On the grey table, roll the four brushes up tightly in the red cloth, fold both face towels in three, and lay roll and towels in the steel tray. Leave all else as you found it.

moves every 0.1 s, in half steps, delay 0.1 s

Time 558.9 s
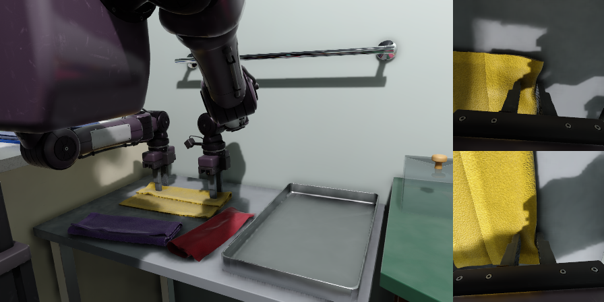C514 R490596487500600499544500590023e502515409 L446596508500600500545500589022e405540427

R502502498500500500497 L500502498502500500497
hold
R499502496502500500497 L500504498500500500497
hold
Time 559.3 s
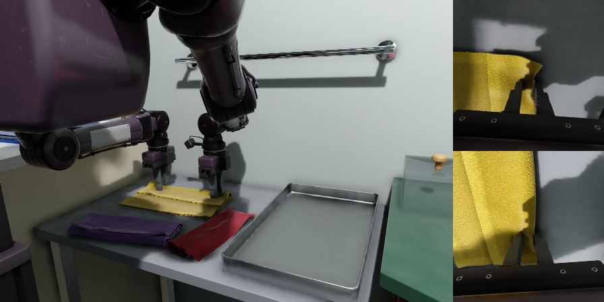C514 R490597488500600499544501590020e502515409 L446596508500600500545500589019e405540427

R502502498500500500497 L502502500500500500497
hold
R502502498500500500497 L500504500502500500497
hold
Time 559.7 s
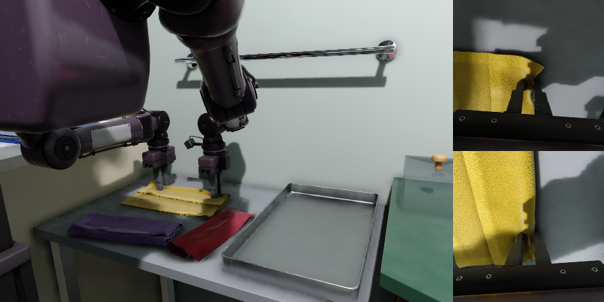C514 R490597488500600499544501590014e502515409 L446596508500600499545501589013e405540427

R500502498502500500497 L500502498500500500497
hold
R501502496500500500497 L500504498500500500497
R501502496
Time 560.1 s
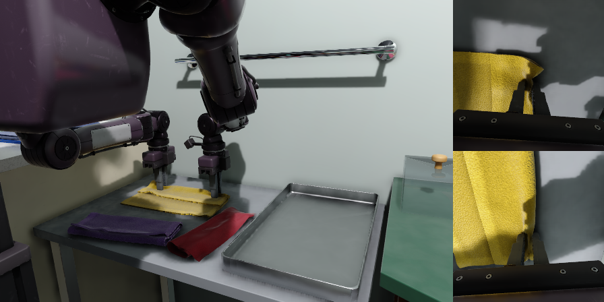C514 R490597488500600500544500590012e502515409 L446596508500600499545501589011e405540427

R501502496500500500497 L500504498502500500497
hold
hold
hold
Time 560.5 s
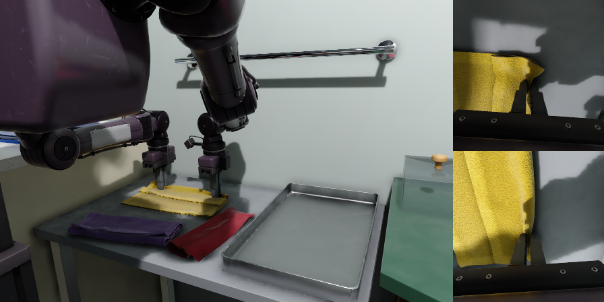C514 R490596488500600499544500590006e502515409 L446596508500600500545500589006e405540427

hold
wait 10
R499498496502502500500 L499500496
R499492496506502499500 L499494496502498500500
R499488494 L499490496504498499500
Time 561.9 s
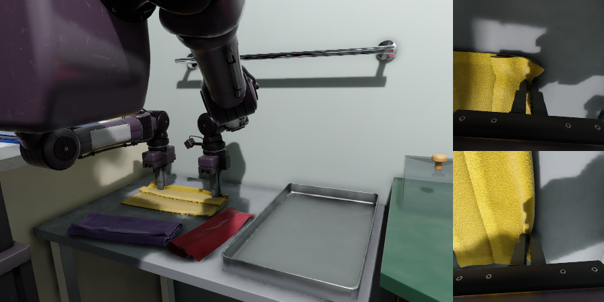C514 R490596488500600499544500590006e502516409 L446596508500600500545500589006e405540427

R498484492506500499500 L499484494505500497500
R498478490508500498500 L496478493507500496500
R497474488509500496500 L496476491509500496500
R495470485511500494500 L495472489511500495500
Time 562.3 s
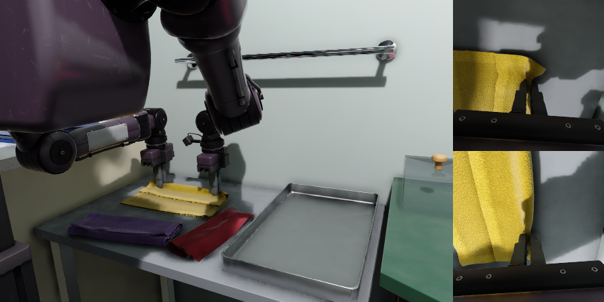C514 R490593487502600505545495589005e504520405 L445593508502600504544495590006e404542424

R494470481511500494500 L493470485511500495500
R491472479511500495500 L492470481511500494500
R491476479511500495500 L491474479511500494500
R491480479511500495500 L491480479511500495500
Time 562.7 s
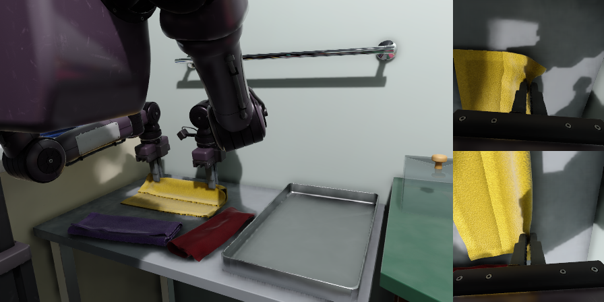C514 R488587484506599513544485588005e505527398 L444587505506599512544486589005e400545417

R491482477511500494500e497530468 L491482479511500495500
R491484475513500493500e498532464 L489484478513500493500
R488486474513500493500e506526464 L489486476513500493500
R488488474513500493500e511518467 L490488474513500493500
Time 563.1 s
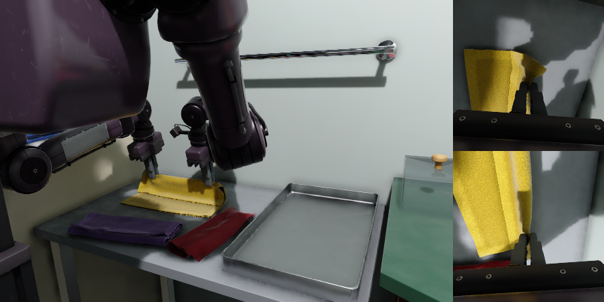C514 R486583479510597522544476587005e504534390 L441583501511597521543476587005e396547409

R488490474511500494500e518514469 L490490474513500495500
R488492474511500495500 L488492474513500495500
R488494474513500495500 L489494476513500493500
R490498474515500493500 L489498476513500493500
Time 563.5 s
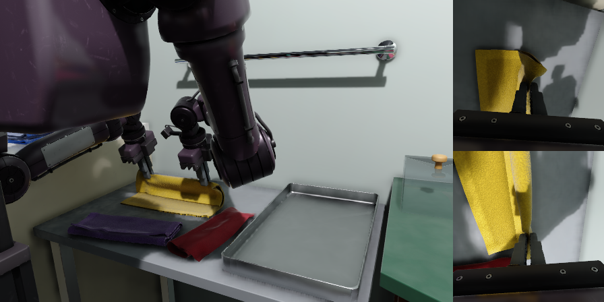C514 R484581474515594531542466584005e507538383 L439581495515594531542466584005e391548399

R488502474515500493500 L490500474515500493500
R489504476515500493500 L488504474515500493500
R489506476515500493500 L489506476515500493500
R489508476515500493500 L489510476515500493500
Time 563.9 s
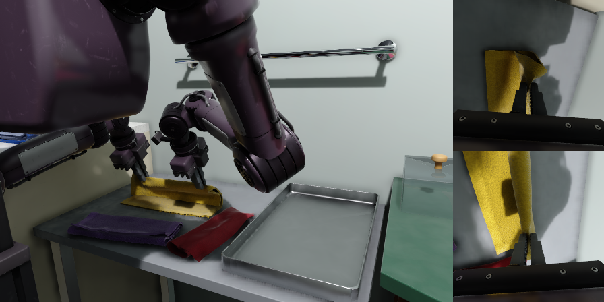C514 R481582469520589541540454579005e518537378 L436582490520589540539455580005e386547388

R489510478513500495500 L491510477515500493500
R495506485509500496500 L495506485509500496500
Le502498489
R500500500500500500500
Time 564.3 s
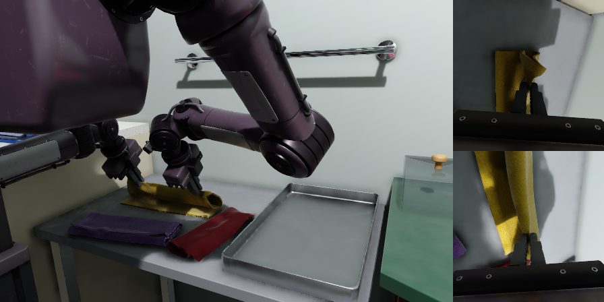C514 R479583464524584548538446575005e528531379 L434583486524584548537446576005e380545379

hold
R500498498
hold
hold
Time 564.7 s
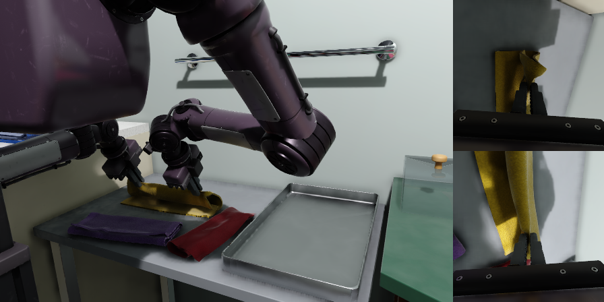C514 R479584464524584549538446575005e528531379 L435584486524584548537446576005e381545378

hold
hold
R496506491507500496500 L494506489509500496500
R490512482515500493500 L487512480517500492500
R491516477517498492500 L485516477519502492500
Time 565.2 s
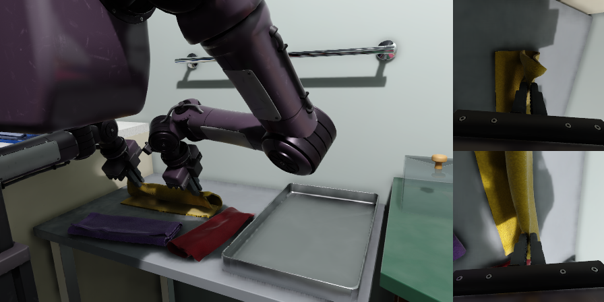C514 R479584464525583549538445574005e529530380 L434584486524584549537445575005e380544376

R492516481515498493500 L489516478517502492500
R495518485513500493500 L490518484515500493500
R495518487511500494500 L493518487513500493500
R495518489509500496500 L493516487511500494500
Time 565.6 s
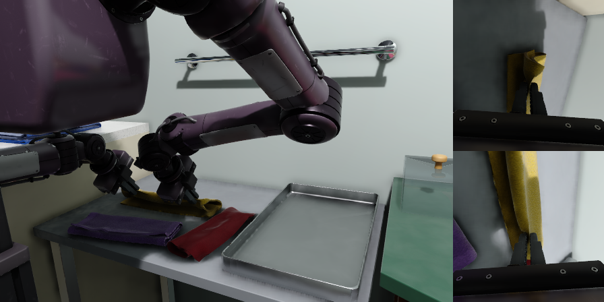C514 R477588460530575560533433567005e535520388 L431588481530574560534433566005e376540367

R498516490509500496500 L494514489509500496500
L496510493505500497500
R499502496
hold
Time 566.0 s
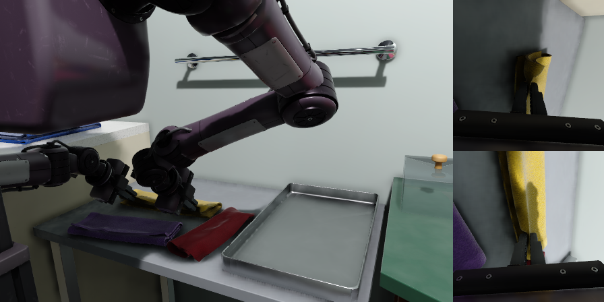C514 R476591458532570564531428562005e534515393 L430591479532569564531428562005e374537363

hold
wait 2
R500498500
hold
hold
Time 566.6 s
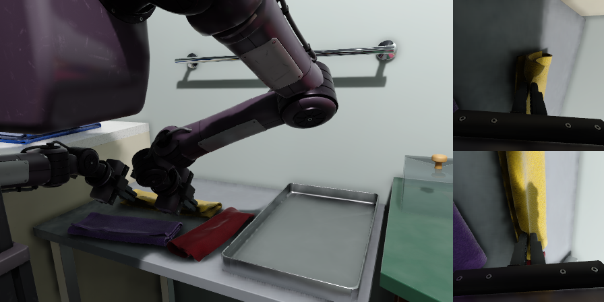C514 R476591458532570564531429563005e534515393 L430591479532569564531428562005e374537363

hold
R500496498502500500511 L500496498500500500511
R499496496502500498517 L499494496500498500517
R499496496 L499494496e507500494
R499496496 L499496496e507500496
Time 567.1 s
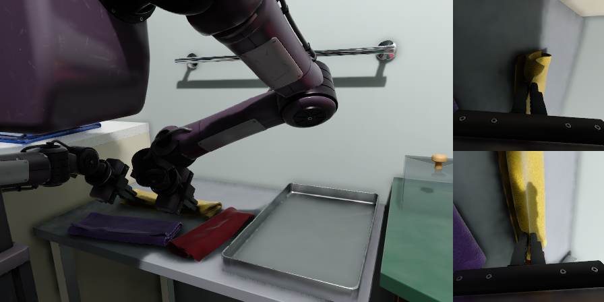C514 R476591458532569564531428562005e534515393 L430591479532569564531428562010e374537363

R500496498 L499496496
R500496498
R500496498 L499496496
R499496496500500500508 L499496496500500502508
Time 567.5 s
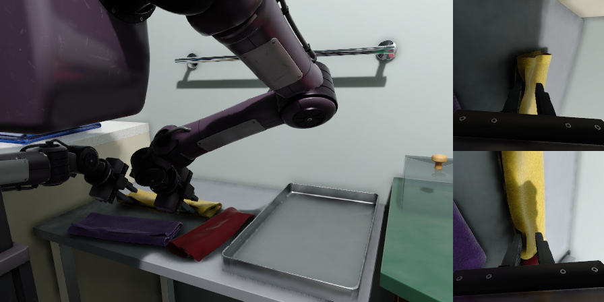C514 R476591458532569564531428562022e534515393 L430590479532569565530428562022e375537362

R498494492497500503500 L498494492497500503500
R495494489495500503500 L495494489495502503500
R493492487493500504500 L493492485493500504500
R493490485493500504500 L492492483491500504500
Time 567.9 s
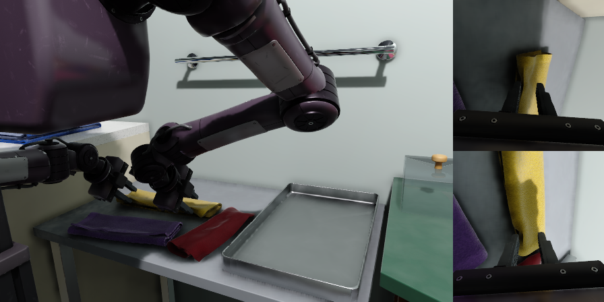C514 R475590457531571563532430564030e535517391 L430589477531571563532430564030e374537362

R495490485493500504500 L495488487491500504500
R494488489491500506520 L496486491491500504520
R493478495485500507500 L499478496485500507500
R494470501480500511500 L502472500480500511500
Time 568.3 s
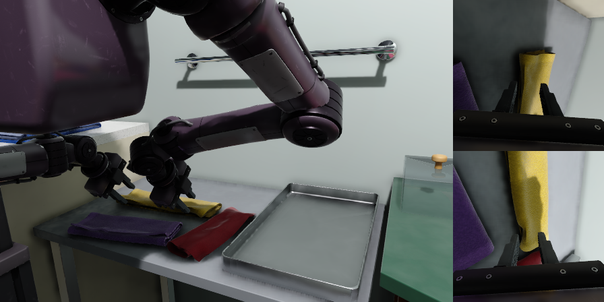C514 R474587454529576558534435568030e535523384 L428587475529577558534436569044e374537361

R497468505476500511500 L506468501476500513500
R501470506478500511500 L508470500478500513500
R503482503487500507500 L506482499485500507500
R502494502e484512483
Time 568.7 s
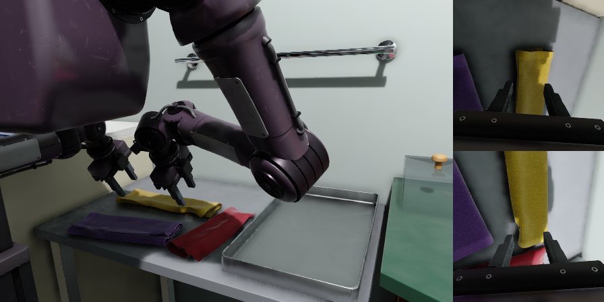C514 R473581455521587544538451578050e520539369 L430581475521587544539451578050e375541371

R502498500500502500500e508502488
Re510498490
R502498498 L500498498
Re509498496
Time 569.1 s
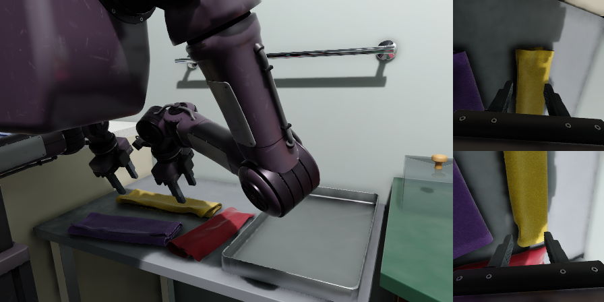C514 R473581455521588542539453579050e519541365 L430580475520588542539453579050e376542372

hold
R500498500500500500520 L502498498500500500520
R499492506493500504500 L504494501491500504500
R499490513482500510500e426528488 L510490506480500511500
